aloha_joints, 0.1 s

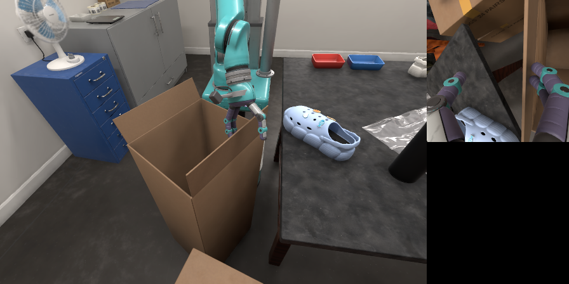R joints -13 24 93 5 36 116, 559 147 854, 49 25 -83, -41 -78 -47, 82, tips 0 -49 122, 10 48 123, -10 48 123. Torso joints 362. Camera 941 178 1199, -69 -21 -69, -24 97 -6
[-0.230, 0.415, 1.626, 0.093, 0.632, 2.027, 0.78, 0.000, -0.049, 0.122, 0.010, 0.048, 0.123, -0.010, 0.048, 0.123, 0.362]

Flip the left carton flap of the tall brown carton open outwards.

[-0.318, 0.504, 1.430, -0.178, 0.797, 2.229, 0.77, 0.000, -0.048, 0.122, 0.010, 0.048, 0.123, -0.010, 0.048, 0.123, 0.362]
